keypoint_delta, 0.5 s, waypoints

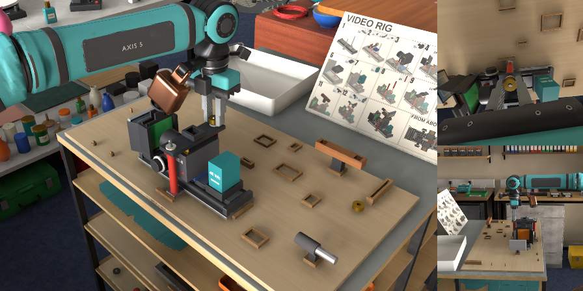R -16 506 845, 0 100 0, 78 0 -62, 23. Base. Camera 665, -1 57 82, 100 1 0

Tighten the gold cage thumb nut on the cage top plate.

R501499499489500509509501492 B500500500
